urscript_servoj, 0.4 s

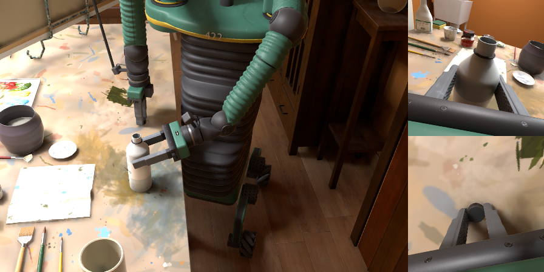R joints 1 54 -2 130 -23 -5 -74, 350 -210 19, 1 0 -100, -100 -8 -1, 29. L joints 10 84 30 80 106 42 7, 638 -109 121, 49 -84 -25, -86 -50 0, 61. Torso joints 679. Camera 1477 291 944, -75 -18 -63, -26 97 3
servoj([0.0114, 0.9429, -0.0351, 2.2678, -0.3935, -0.0841, -1.2944]) # right
rq_move(189) # right
servoj([0.1746, 1.4718, 0.5158, 1.3946, 1.8419, 0.7400, 0.1146]) # left
rq_move(114) # left
set_torso([0.679])

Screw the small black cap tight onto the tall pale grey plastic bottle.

servoj([0.0406, 0.8432, 0.0082, 2.2871, -0.4593, 0.0035, -1.3440]) # right
rq_move(202) # right
servoj([0.1741, 1.4733, 0.5152, 1.3920, 1.8400, 0.7396, 0.1175]) # left
rq_move(127) # left
